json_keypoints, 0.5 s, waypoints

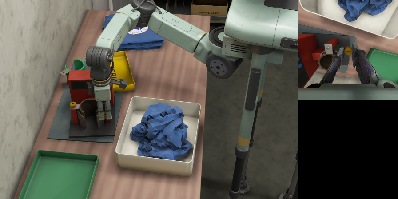R 586 304 127, 0 0 -100, -40 92 0, 21. Base. Camera 31 1442 1354, 24 -69 -68, -95 -30 -2
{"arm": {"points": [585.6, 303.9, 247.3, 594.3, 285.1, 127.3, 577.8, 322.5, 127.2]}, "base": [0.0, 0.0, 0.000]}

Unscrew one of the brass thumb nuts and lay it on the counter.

{"arm": {"points": [602.5, 371.0, 194.0, 593.5, 357.8, 74.0, 610.5, 384.3, 74.0]}}
